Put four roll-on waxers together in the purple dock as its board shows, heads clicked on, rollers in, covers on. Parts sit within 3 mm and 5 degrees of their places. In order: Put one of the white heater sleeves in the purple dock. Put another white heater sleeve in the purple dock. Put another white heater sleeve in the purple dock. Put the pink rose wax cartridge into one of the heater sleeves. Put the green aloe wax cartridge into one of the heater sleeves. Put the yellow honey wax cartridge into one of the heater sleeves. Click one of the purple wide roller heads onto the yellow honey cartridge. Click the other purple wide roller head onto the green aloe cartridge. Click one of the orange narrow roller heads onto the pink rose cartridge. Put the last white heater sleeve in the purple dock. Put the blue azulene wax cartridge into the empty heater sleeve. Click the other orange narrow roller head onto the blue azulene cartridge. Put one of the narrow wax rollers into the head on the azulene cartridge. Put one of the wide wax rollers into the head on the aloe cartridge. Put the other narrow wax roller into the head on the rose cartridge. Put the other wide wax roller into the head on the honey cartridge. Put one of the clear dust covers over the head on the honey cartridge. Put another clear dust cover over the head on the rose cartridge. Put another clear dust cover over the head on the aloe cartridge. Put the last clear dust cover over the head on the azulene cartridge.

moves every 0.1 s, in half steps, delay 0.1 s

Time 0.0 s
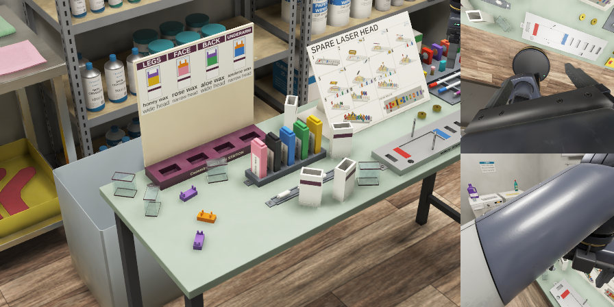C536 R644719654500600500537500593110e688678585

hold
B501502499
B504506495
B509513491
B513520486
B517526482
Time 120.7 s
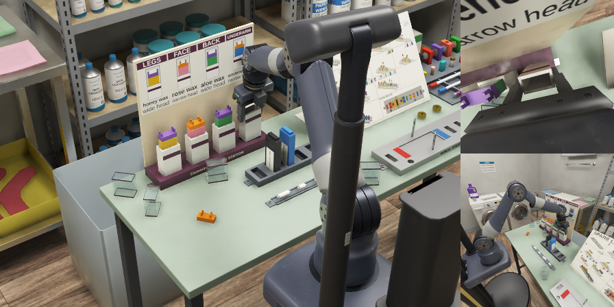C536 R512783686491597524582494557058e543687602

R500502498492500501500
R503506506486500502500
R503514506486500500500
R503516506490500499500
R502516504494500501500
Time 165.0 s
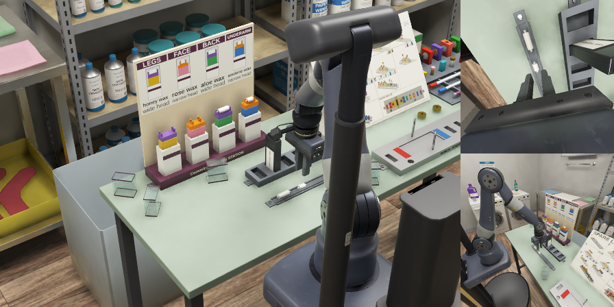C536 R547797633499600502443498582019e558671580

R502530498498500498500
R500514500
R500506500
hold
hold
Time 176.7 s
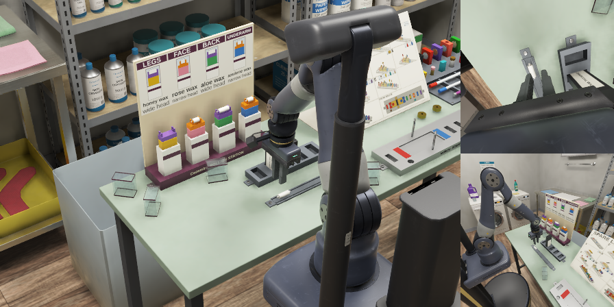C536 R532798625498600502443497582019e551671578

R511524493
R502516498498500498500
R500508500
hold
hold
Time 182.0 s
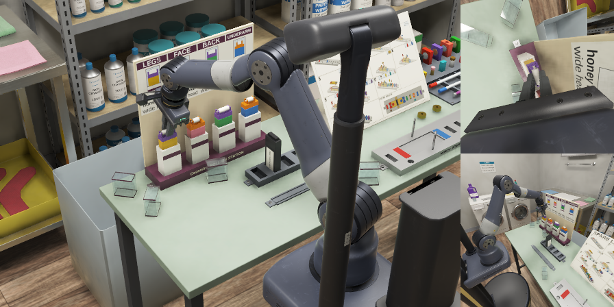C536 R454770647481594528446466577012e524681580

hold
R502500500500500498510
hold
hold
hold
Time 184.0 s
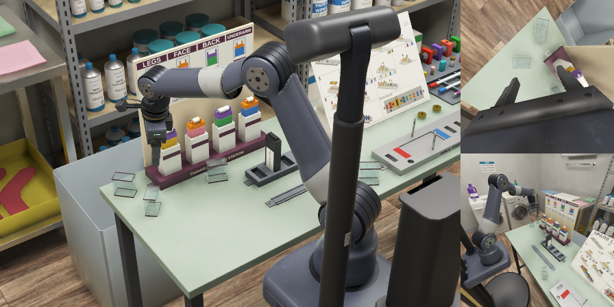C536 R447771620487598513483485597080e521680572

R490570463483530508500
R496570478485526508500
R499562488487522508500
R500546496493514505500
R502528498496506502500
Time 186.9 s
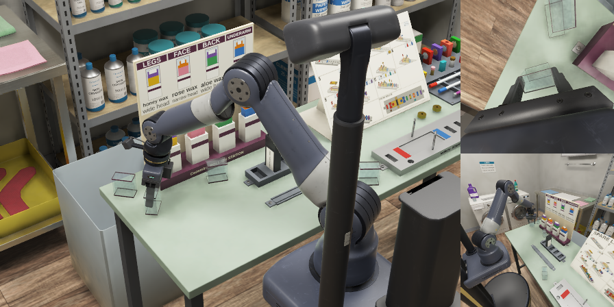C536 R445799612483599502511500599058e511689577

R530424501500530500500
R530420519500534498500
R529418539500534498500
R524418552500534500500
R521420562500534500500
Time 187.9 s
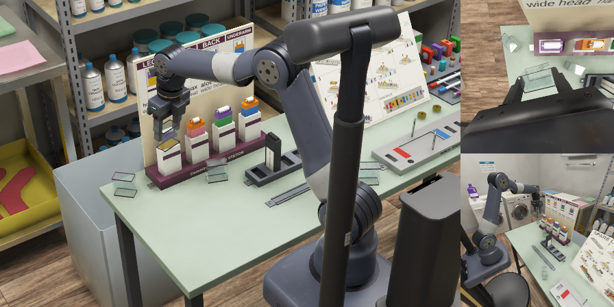C536 R457759633487599511566500575058e527678575

R495480559502528500500
R489496546502522500500
R491506527500514500500
R495510513
R498508504502502502500
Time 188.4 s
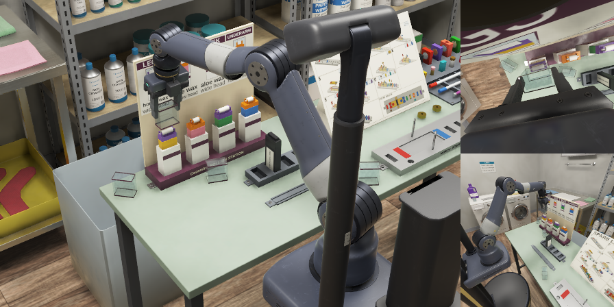C536 R455754647491599514582500558058e522684583

R502506500
hold
hold
hold
R504494496502500502500
R507488493504500504500
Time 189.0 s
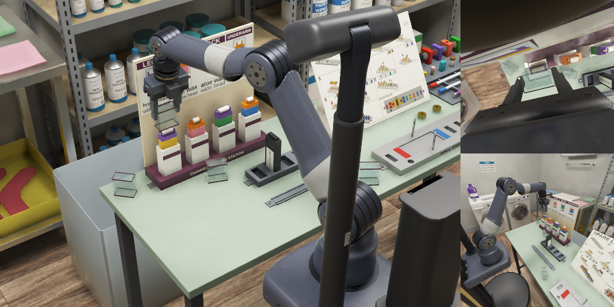C536 R454756647490598515582500557058e522684583

R511482489507500505500
R511480489509500507500
R509484491507500505500
R505490493504500504500
R504500498
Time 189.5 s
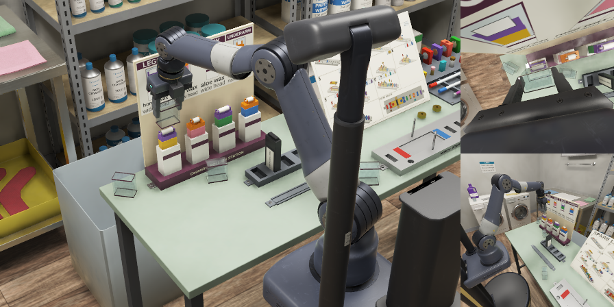C536 R456752645486597521582500557058e526679579

R502512498
R502524500
R502530500
R504534500
R504534500
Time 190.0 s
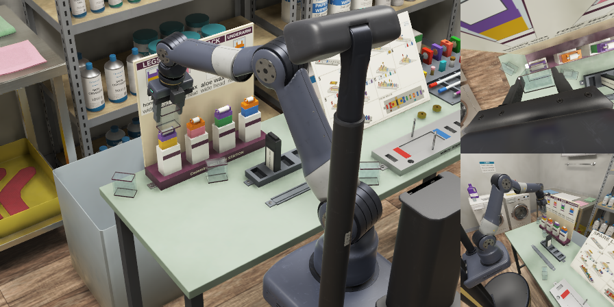C536 R456756645485597521582500557058e526679579

R502534500
R502540498500500500505
R502544498498500498500
R502536500498500498507
R502526502500500498505
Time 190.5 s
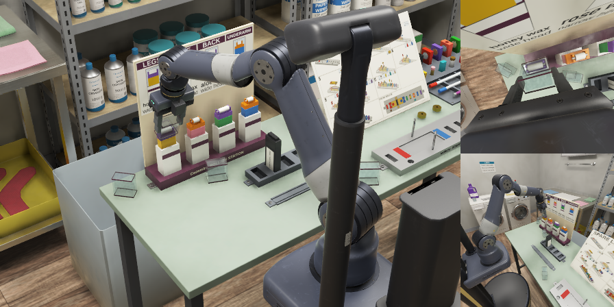C536 R456765645484596522582500557058e525681580

hold
hold
hold
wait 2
R502502502494500497500
R502498502487500491500
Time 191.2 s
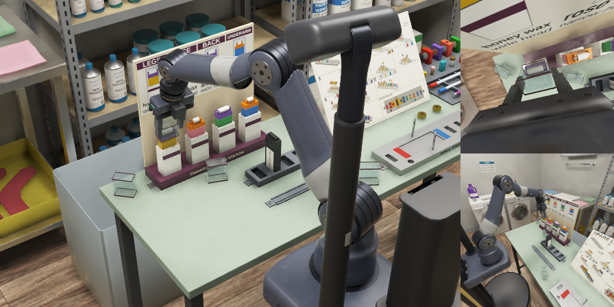C536 R456767645485597521582500557058e524681580

R500496502480500486500
R498494504478498484500
R498498504478498484500
R500504502480500486500
R502502500487500491500
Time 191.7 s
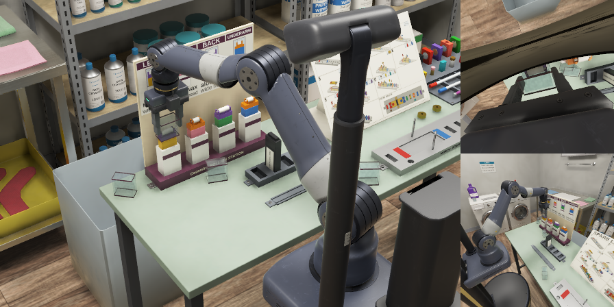C536 R455767646498600503582500558058e518689588

hold
hold
hold
R500510500
R500522500
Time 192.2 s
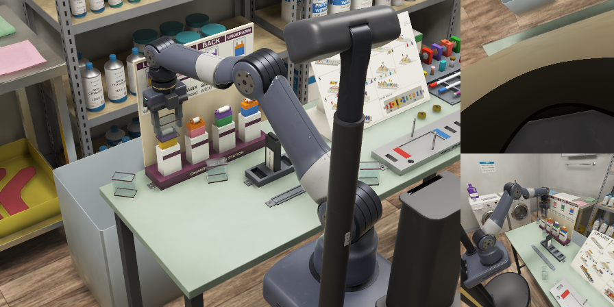C536 R455767646501600499582500558058e516693590

R500528498500500498500
R502526498
R502518500
R502510500
R502504498
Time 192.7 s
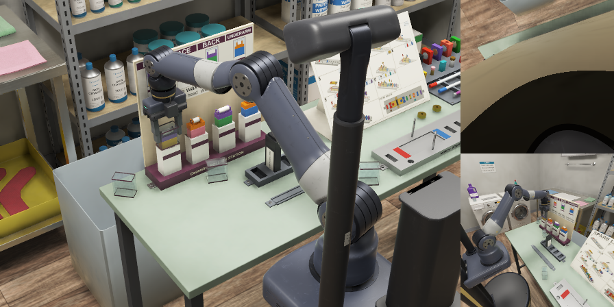C536 R455774646502600499582499558058e514695591

R502502498
hold
hold
R502502500500500500514
hold
hold
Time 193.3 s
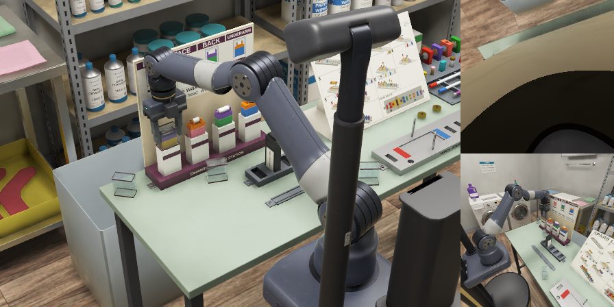C536 R455774646502600499582499558063e514695591

hold
hold
hold
R504482498
R504468498
R502456500
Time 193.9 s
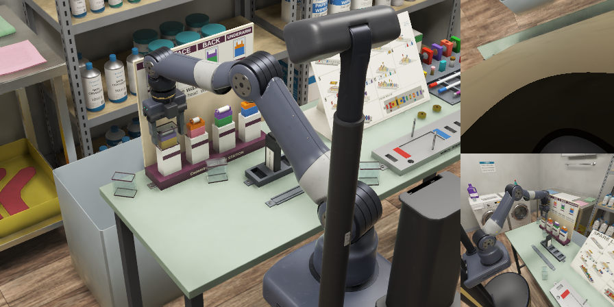C536 R455773646502600499582499558072e514695591

R502454498500502500509
R506464485500508502500
R509478471502516504500
R497492460506526503500
R483504456506530503500
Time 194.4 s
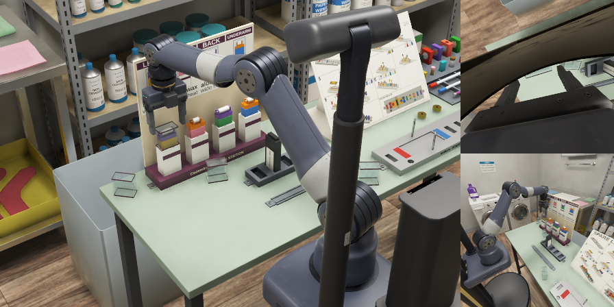C536 R456764643500600500585500552081e517690588

R465518458506532503500
R451528461508534503500
R441536462508534503500
R438542467506534503500
R437546473506534501500
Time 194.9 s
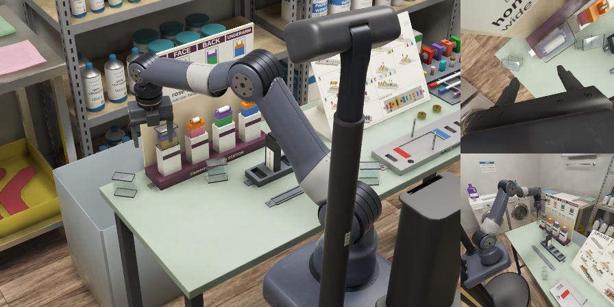C536 R445770632499600507597500523081e512690581

R437548481508534501500
R445550492510532501500
R450552502508532501500
R461548510506528501500
R474540517506524501500
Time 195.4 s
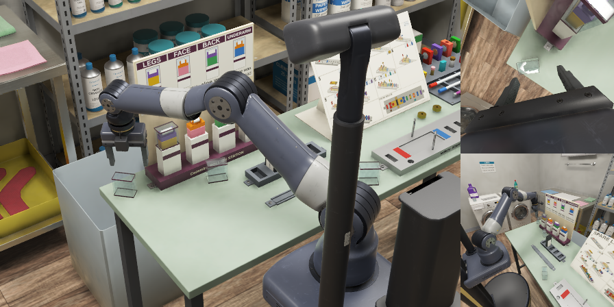C536 R428784628502599515600499492081e499704581

R485528514504516502500
R495518509
R500510504500502500500
R502504502
hold
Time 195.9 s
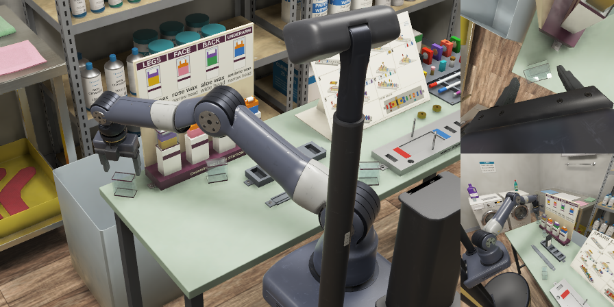C536 R424791631504598517598500479081e494713583

hold
hold
R502510500
R502522500500498500500
R504532500
R504534500500498502483
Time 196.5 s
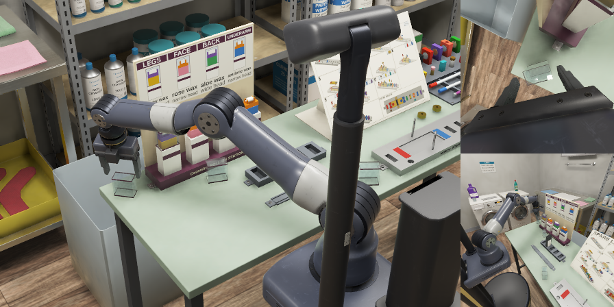C536 R423794631504598517598500480081e493714583

R502530500
R502520500
hold
R504500500
R502498500502500500491
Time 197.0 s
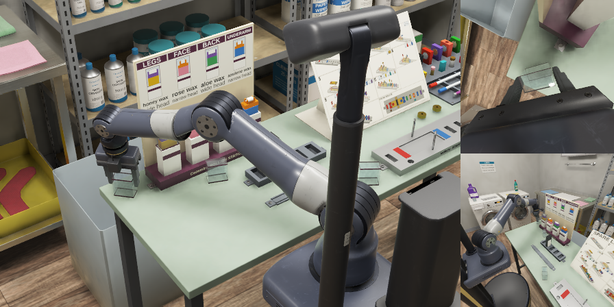C536 R423801631503599517598500481064e492716584

R502498500
hold
hold
R504490498498500500496
R507478493
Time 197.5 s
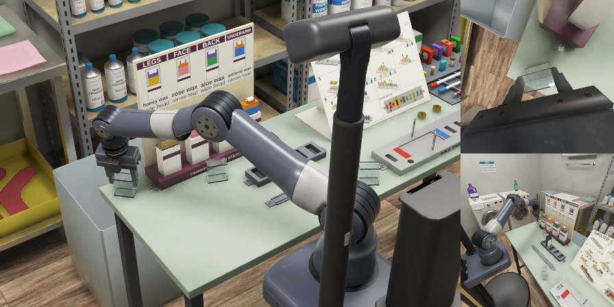C536 R423801631503598518598500481058e492716583

R520462478500494500500
R535452458500486500500
R551438452500480500500
R566428458500476500500
R576424477500474500500
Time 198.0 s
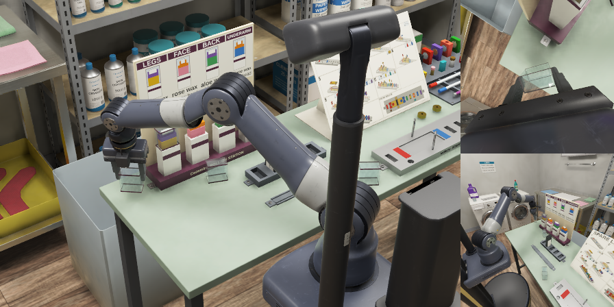C536 R432789622501598518600500492058e499701578

R582428499500474498500
R583434523500476498500
R583438537500478500500
R582440545498478500500
R584440547500478498500
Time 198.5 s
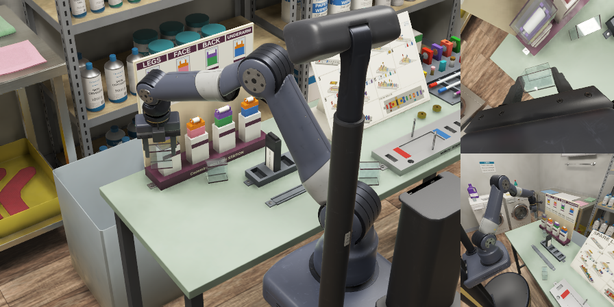C536 R454771626497598518599501516058e519681574

R582442547500478498500
R582442549500478500500
R577444560500476500500
R564452569500472500500
R536468583500470500500
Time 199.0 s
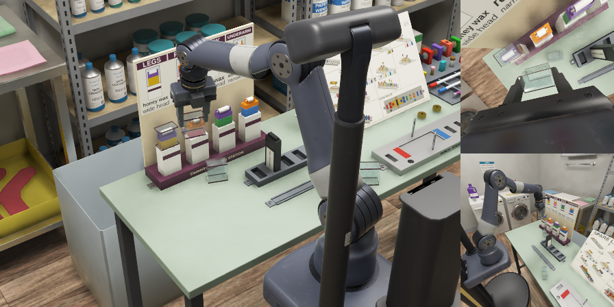C536 R475756641493598516593500538058e535674574

R504484588502472500500
R484500576502478498500
R478508555502484500500
R483510530
R493508513500496500500
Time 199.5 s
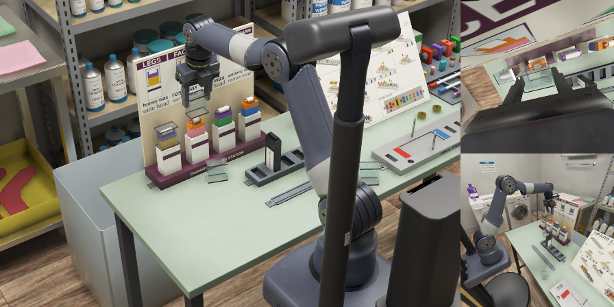C536 R474754660490598514583500556058e532681586

R498506502500498500500
R500504500
R502502498
hold
hold
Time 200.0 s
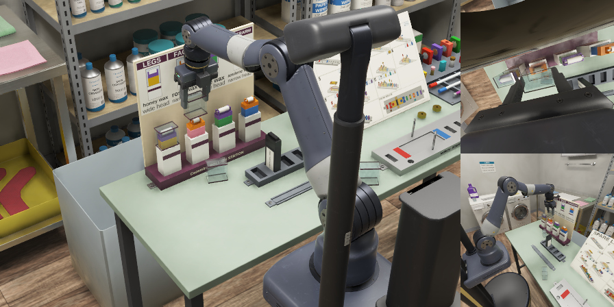C536 R473756661490599514582500557058e530682588

hold
R502506498
R502516498502500500500
R502524498
R502530498
R502532500
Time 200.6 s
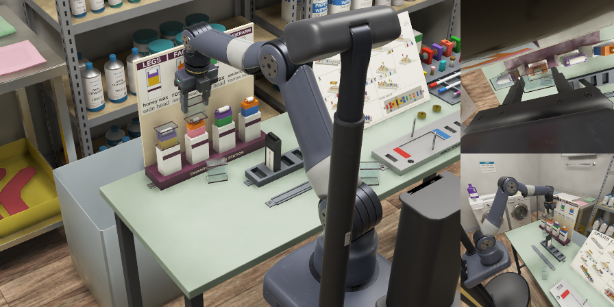C536 R473760661491598515582499557058e530682588

R502534500
R502534500
R502536498
R502532498
R502524498
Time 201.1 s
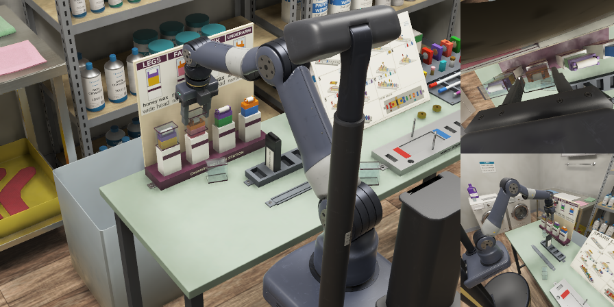C536 R473770661491598515582499557058e529684590

R502512500
hold
hold
hold
R502502498500500500514
hold
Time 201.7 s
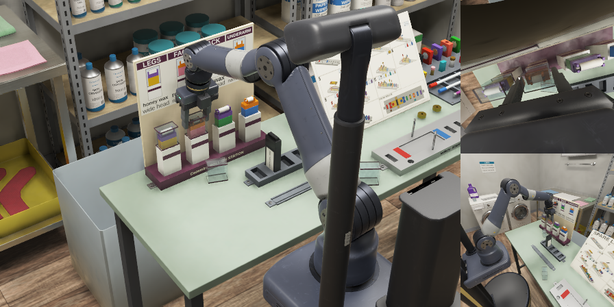C536 R473772661490598515582500557058e528685591

hold
hold
R504496500
hold
hold
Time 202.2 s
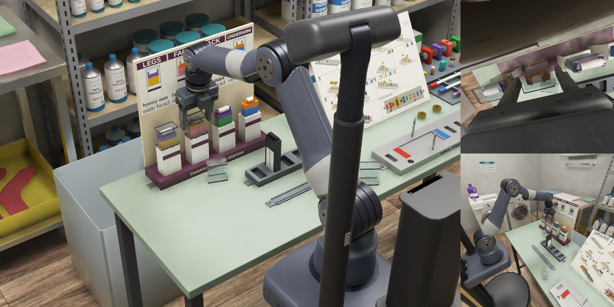C536 R473772661490598515582500557072e528685591

hold
R502484498
R502466498500500500509
R506450495500504500500
R515446486500508500500
R536464464500514500500
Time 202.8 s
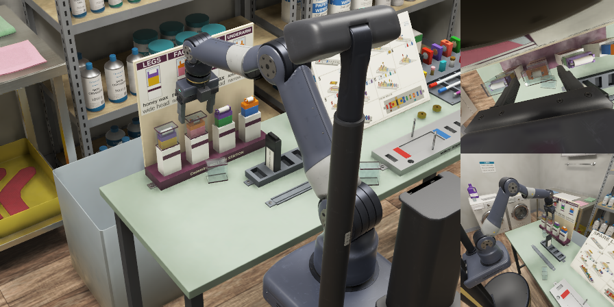C536 R474765660491598515584499555081e529683589

R554492444500520500500
R556528443500524500500
R549560452500524500500
R533584468498524500500
R516592484498524500500
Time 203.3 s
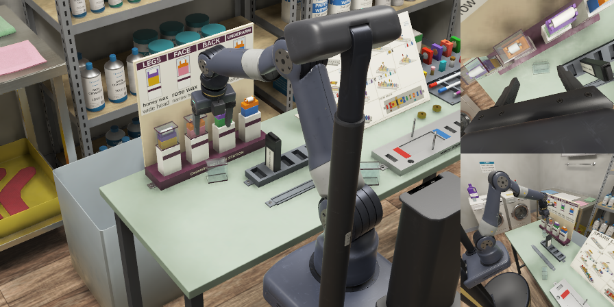C536 R486771648494598517593500538081e537675580

R507588493500520500500
R504572498500514500500
R504548498500508500500
R502528500500504500500
R502514500
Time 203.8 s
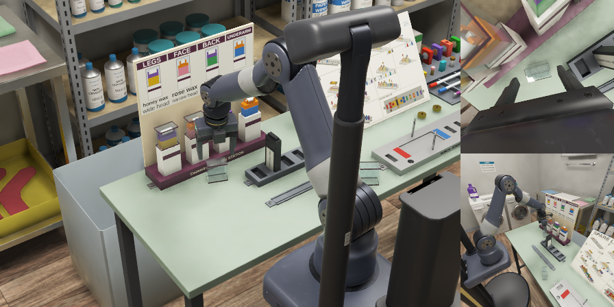C536 R488790646496598517597500524081e532680585

R502506500
hold
hold
R502510500
R502524500
R502534500
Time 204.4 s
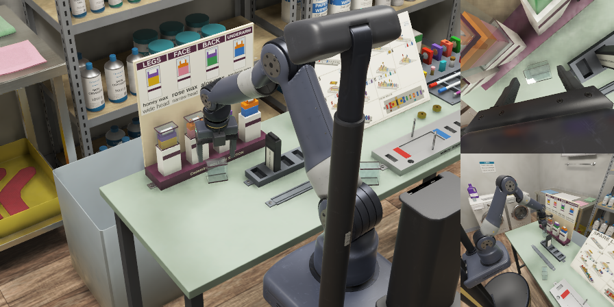C536 R488793646496598517597500524081e531681586

R502536500500500500483
R502530500
R502520500
hold
hold
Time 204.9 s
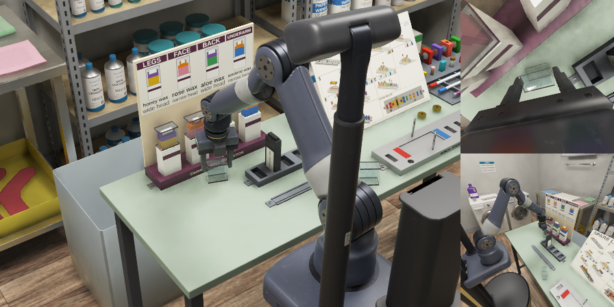C536 R488801647496599517597500524064e528685590

R502498500500500502491
hold
hold
hold
R502488496502500500496
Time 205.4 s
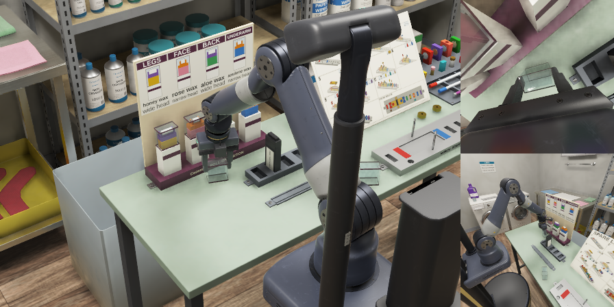C536 R488801647496599517597500524058e528685590

R505472493502498500500
R517450486500492500500
R526430485498488500500
R528414501500486500500
R524408519500484500500
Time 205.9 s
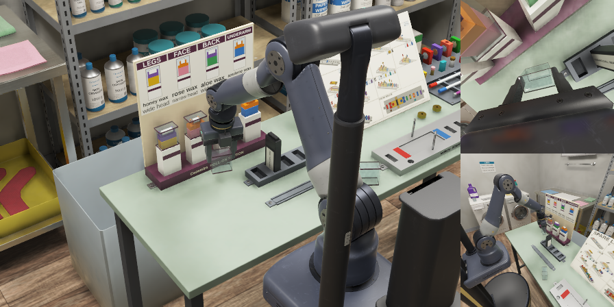C536 R491789644495598517595500530058e533679584

R520408538500484500500
R516410551500484500500
R512412557500484500500
R509418559500484500500
R505426566500484500500
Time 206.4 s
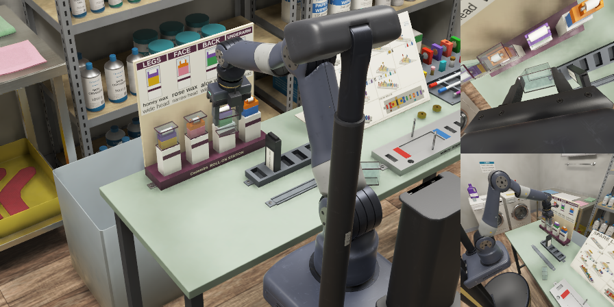C536 R496764656492598516590500544058e542674581

R500436570500484500500
R489462566500484500500
R482488554502488500500
R486506534502492500500
R494510515
